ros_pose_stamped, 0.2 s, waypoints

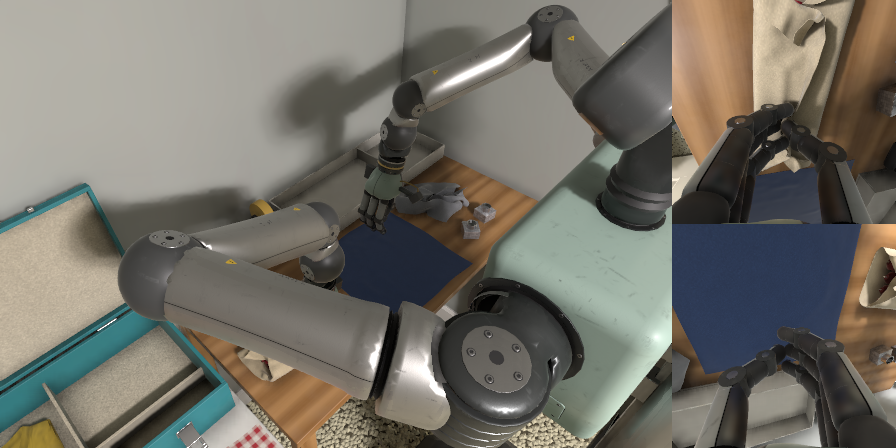R 530 -140 94, 0 24 -97, -8 97 24, 0, tips 0 -6 144, 23 2 146, 0 8 147, -23 2 146. L 451 136 47, 17 0 -99, 98 -10 16, 0, tips 0 6 145, 23 1 145, 0 -10 149, -23 1 145. Base. Camera -5 495 886, 53 -50 -69, -70 -71 -3
right_pose: {position: {x: 0.5297, y: -0.1405, z: 0.0939}, orientation: {x: -0.037, y: 0.992, z: 0.123, w: 0.005}}
right_gripper: {position: 0.0000}
right_thumb: {thumb_x: 0.0000, thumb_y: -0.0065, thumb_z: 0.1439}
right_index: {index_x: 0.0230, index_y: 0.0019, index_z: 0.1460}
right_middle: {middle_x: 0.0000, middle_y: 0.0078, middle_z: 0.1475}
right_ring: {ring_x: -0.0230, ring_y: 0.0023, ring_z: 0.1458}
left_pose: {position: {x: 0.4509, y: 0.1361, z: 0.0469}, orientation: {x: 0.738, y: 0.670, z: 0.061, w: 0.057}}
left_gripper: {position: 0.0000}
left_thumb: {thumb_x: 0.0000, thumb_y: 0.0060, thumb_z: 0.1455}
left_index: {index_x: 0.0230, index_y: 0.0011, index_z: 0.1453}
left_middle: {middle_x: 0.0000, middle_y: -0.0102, middle_z: 0.1489}
left_ring: {ring_x: -0.0230, ring_y: 0.0011, ring_z: 0.1454}
base: {forward: 0.0000, left: 0.0000, turn_left: 0.000}

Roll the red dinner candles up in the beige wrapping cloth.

right_pose: {position: {x: 0.5297, y: -0.1433, z: 0.0938}, orientation: {x: -0.037, y: 0.992, z: 0.120, w: 0.004}}
right_thumb: {thumb_x: 0.0000, thumb_y: -0.0046, thumb_z: 0.1435}
right_index: {index_x: 0.0230, index_y: 0.0025, index_z: 0.1460}
right_middle: {middle_x: 0.0000, middle_y: 0.0046, middle_z: 0.1461}
right_ring: {ring_x: -0.0230, ring_y: 0.0022, ring_z: 0.1460}
left_pose: {position: {x: 0.4508, y: 0.1359, z: 0.0471}, orientation: {x: 0.738, y: 0.670, z: 0.060, w: 0.057}}
left_thumb: {thumb_x: 0.0000, thumb_y: 0.0090, thumb_z: 0.1444}
left_index: {index_x: 0.0230, index_y: -0.0079, index_z: 0.1463}
left_middle: {middle_x: 0.0000, middle_y: -0.0072, middle_z: 0.1459}
left_ring: {ring_x: -0.0230, ring_y: -0.0079, ring_z: 0.1464}
base: {forward: 0.0001, left: 0.0000, turn_left: 0.000}
